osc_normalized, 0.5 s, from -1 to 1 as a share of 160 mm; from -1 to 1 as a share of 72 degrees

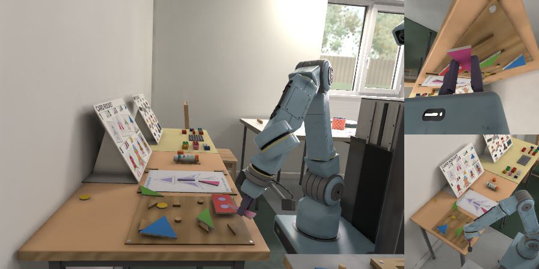R 418 278 49, 29 -14 -95, 58 81 6, 24. Base. Camera 570 870 349, -7 -98 -19, -100 6 6

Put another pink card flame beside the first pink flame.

[0.110, -0.796, 0.050, -0.020, 0.070, 0.304, 0.50, 0.000, 0.000, 0.000]
